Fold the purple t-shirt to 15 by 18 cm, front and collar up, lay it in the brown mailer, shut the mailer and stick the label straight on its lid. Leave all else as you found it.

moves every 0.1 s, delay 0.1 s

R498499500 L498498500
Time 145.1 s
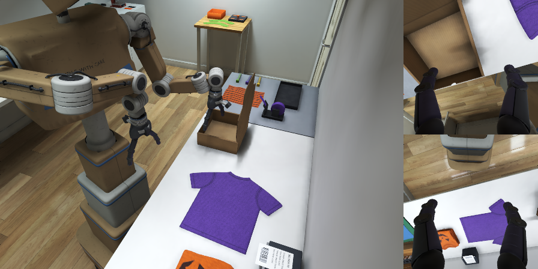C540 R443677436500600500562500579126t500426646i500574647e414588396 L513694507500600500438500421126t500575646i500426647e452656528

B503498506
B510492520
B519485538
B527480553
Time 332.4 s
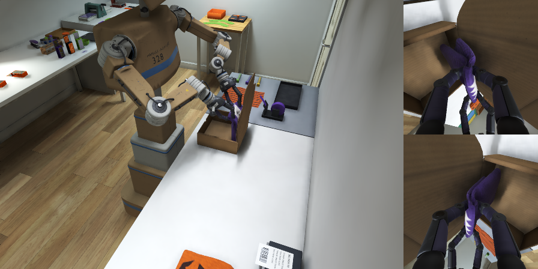C540 R535690510572570503431570522003t500491646i500511649e455645458 L546690536549569447563430467003t500507646i500487648e526641629

R506497497 L506497498499500497500
R506497497499500498500 L506497498
R503498498 L504498499
hold
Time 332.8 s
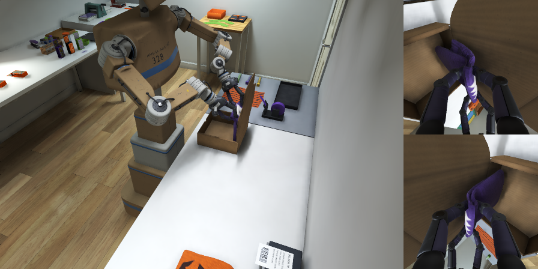C540 R538689508574567502434572521003t500491646i500511649e455644457 L549689535551567446561428468003t500507646i500487648e526641630

hold
hold
hold
hold
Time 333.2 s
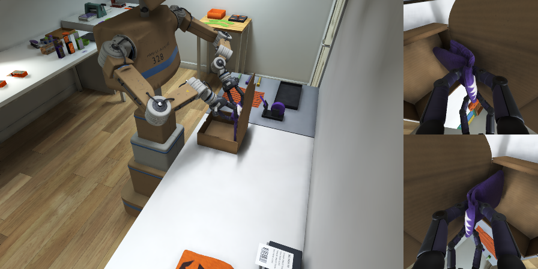C540 R538689508574567502434572520003t500491646i500511649e455644457 L549689535551567446561428468003t500507646i500487648e526641630

hold
hold
hold
hold
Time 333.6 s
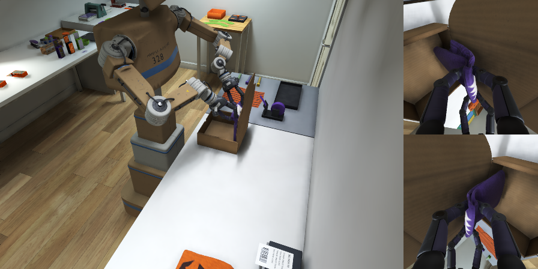C540 R538689508574567502434572520003t500491646i500511649e455644457 L549689535551567446561428468003t500507646i500487648e526641630

hold
hold
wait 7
R498502501501500501500 L498502500
R497505502501500502500 L497505501501499501500
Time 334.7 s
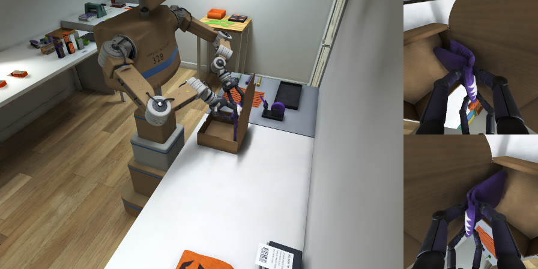C540 R538689508574567502434572520003t500491646i500511649e455644457 L549689535551567446561428468003t500507646i500487648e526641630

R497507502501500503500 L496507501501499503500
R496506502501500503500 L496505501501500504500
R495504503502500504500 L495504502502500504500
R495503503502500505500 L494503502502500505500
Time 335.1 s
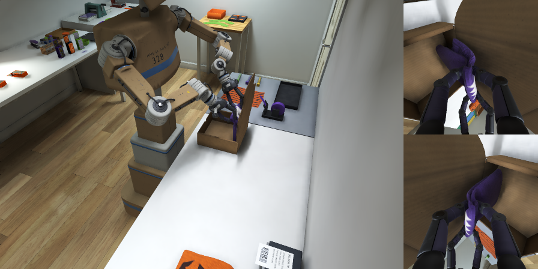C540 R537692509571570503431569522003t500491646i500511649e455644458 L548692535548570447564431467003t500507646i500487648e526642629

R494502502503500506500 L494503502503500506500
R494502502503500507500 L494502503503500506500
R493502502503500507500 L493502503503500506500
R493502503502500507500 L493503503503500507500
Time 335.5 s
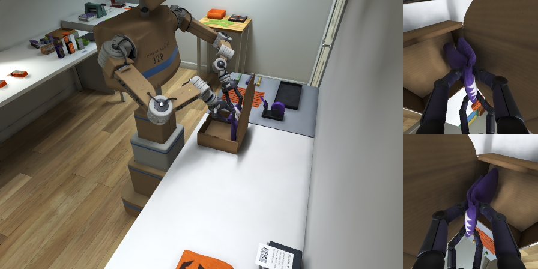C540 R535694510565576507425562524003t500491646i500511649e457645459 L546694536543576450570438465003t500507646i500487648e526642627

R493503503502500507500 L493503503503500507500
R493504503503500507500 L493503503503500508500
R493505502503500507500 L493505503503500507500
R493505503503500508500 L493505502503500507500
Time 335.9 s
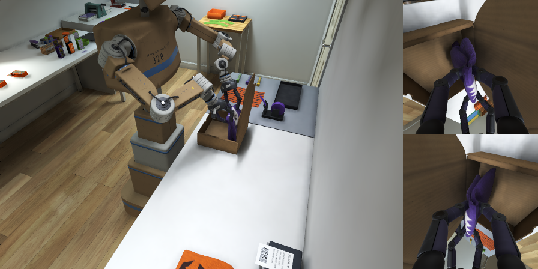C540 R532696511557582510419553526003t500492646i500511649e459644461 L543696537534582453576447462003t500507646i500487648e526641625

R493506503503500507500 L493506503503500507500
R493506503503500507500 L493506503503500507500
R492507503503500507500 L492507503503500507500
R492507503502500506500 L492507503503500506500
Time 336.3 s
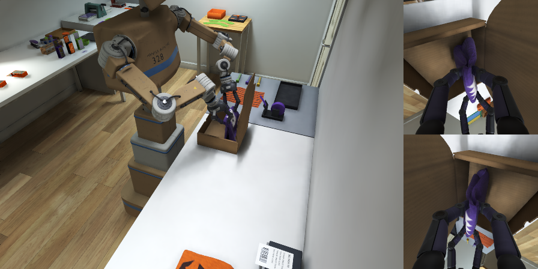C540 R529700512548587513414543528002t500492646i500511649e460644463 L540699538526587457581456460003t500507646i500487648e526641622

R492508503502500505500 L493508503502500505500
R492508503502500505500 L492508503502500505500
R492508503502500505500e502497501 L492508504502500505500
R493507503502500504500e503496500 L493507503502500504500
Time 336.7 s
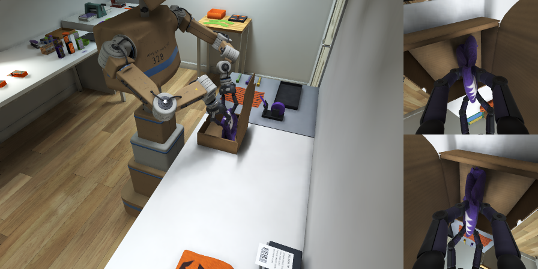C540 R526704513541590516411535529002t500492646i500511649e460644464 L537703540519590460584464459003t500507646i500487649e525641621

R494507503502500504500e502498500 L494507503502500504500
R494506502 L494507502
R496503501501500502500 L495503501500500502500
R497500501500500501500 L497500501
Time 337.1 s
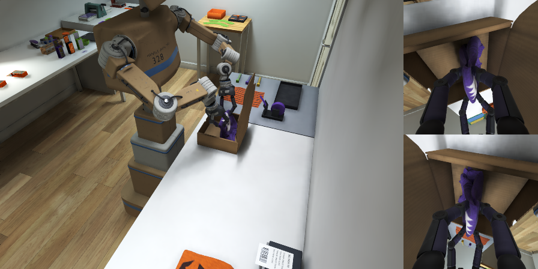C540 R524707514537591518410531530002t500492646i500511649e461644464 L535707541514591462585469458003t500506646i500487649e525642621

hold
hold
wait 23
R498500500 L499500501
R498502500 L498502501
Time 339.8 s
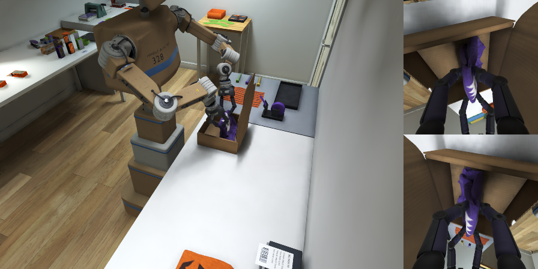C540 R524707515536591518410530530002t500492646i500511649e461644464 L535707541514591461586469458003t500506646i500487649e525643621

R497503501500500499500 L497503501500500499500
R497504501 L497504501
R497504501 L497504502
R497504501500501499500 L497504502
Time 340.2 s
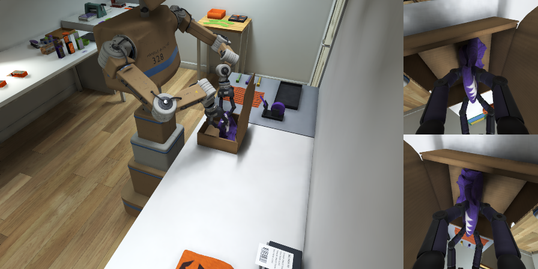C540 R523709515537591518410531530002t500492646i500511649e460645464 L534709541514591462585469458003t500506646i500487649e524644621

R497504501 L497504502
R496504501499500499500 L497504501500499499500
R496504501 L497504501
R497504501 L497504501499500499500
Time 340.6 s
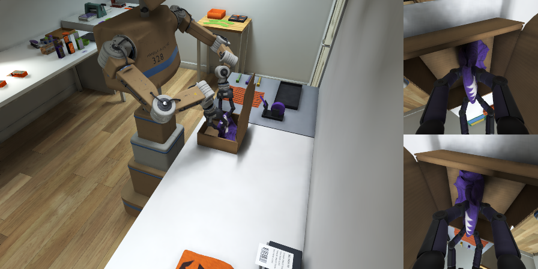C540 R522711515538591517410532530002t500492646i500511649e459646464 L533711541515591462585468459003t500506646i500487649e523645622

R497504501 L497504502
R497504501500500499500 L497504502
R497504501 L497504502500500499500
R497504501 L497504502
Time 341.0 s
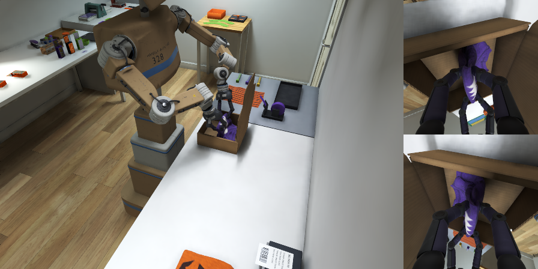C540 R521714515539591517410533530002t500492646i500511649e458648464 L532714542516591461585467459003t500506646i500487649e523647623

R496504500 L497504501
R497504500500500499500 L497504501
R497504501 L497504501
R497505501 L497504502
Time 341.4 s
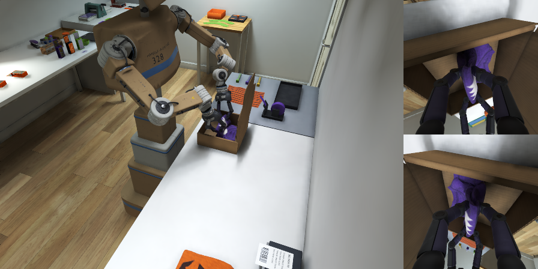C540 R521716515540590517411534530002t500492646i500511649e456649463 L532716542517591461585467458003t500506646i500487649e522648624

R497504502 L497504502500500499500
R497504501 L497504501
R496504501 L497504501
R496504501499500499500 L497504501
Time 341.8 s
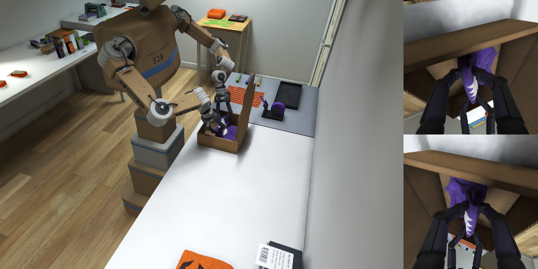C540 R520718516540590517411534530002t500492646i500511649e455650463 L531718543517591461584466458003t500506646i500487649e521649624

R497504502 L497504501
R497504502 L497504501499500499500
R497504501 L497504501
R497504501 L496504502
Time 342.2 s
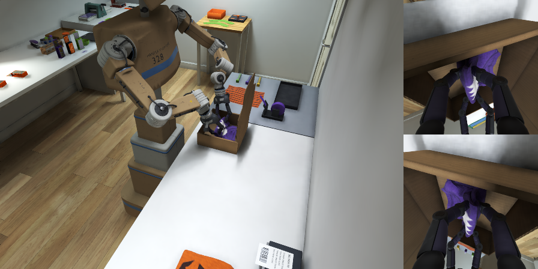C540 R519721516540590516411535529002t500492646i500511649e454652464 L530721543518590461584465459003t500506646i500487649e520651625

R497504501 L497503501
R497503501 L497503501
R498502500 L498502501
hold
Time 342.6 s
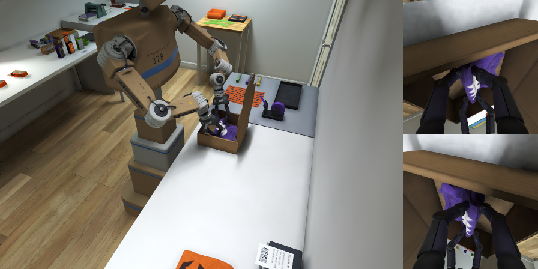C540 R518723517540590516411535529002t500492646i500511649e453653464 L529723543518590460584465459003t500506646i500487649e519652626

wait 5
R499499500
hold
L499499500
hold
hold
R500499500
R500500500 L499500500
R500501500 L500501500
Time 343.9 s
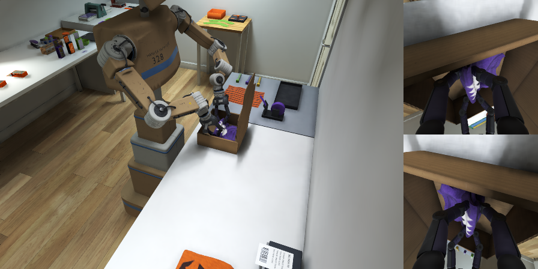C540 R518723516540590516411535529002t500492646i500511649e453653464 L529723543518590460584465459003t500506646i500487649e519652626

R500501500 L500502500500500501500
R500502500 L500502500
R500502500501501501500 L500502500500500501500
R500503500 L501502500501500501500
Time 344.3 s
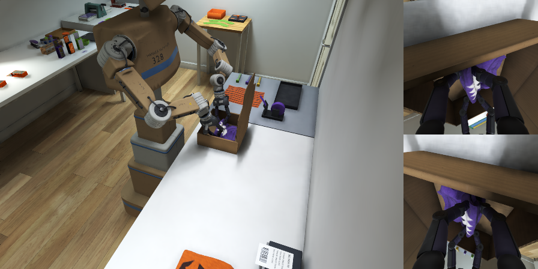C540 R519724516540590516411535529002t500492646i500511649e453653464 L529724543517590460584466459003t500506646i500487649e519652626

R501503500501500501500 L501502499
R501503500 L501503499500500501500
R501502499500500501500 L501503500500500501500
R500503499 L501503500500500501500
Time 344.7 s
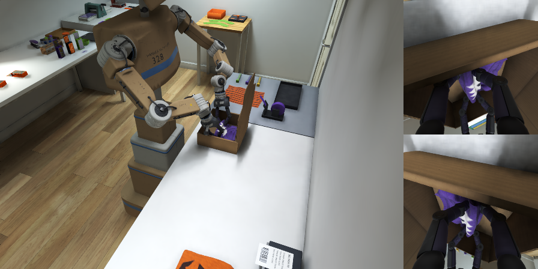C540 R519726516539590517411533530002t500492646i500511649e453653465 L530726543516591461585467458003t500506646i500487649e519652625

R500503499500500501500 L501503500
R500503499501500501500 L500503500501500501500
R499498500500500500500 L499498501500500500500
L499497501
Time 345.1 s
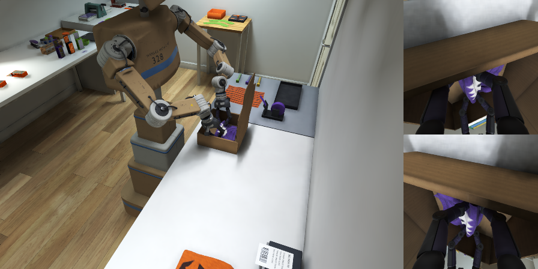C540 R520727516538591518410532530002t500492646i500511649e454653465 L530727543515591461585469458003t500506646i500487649e519652624

hold
hold
hold
hold
L500499500501500500500
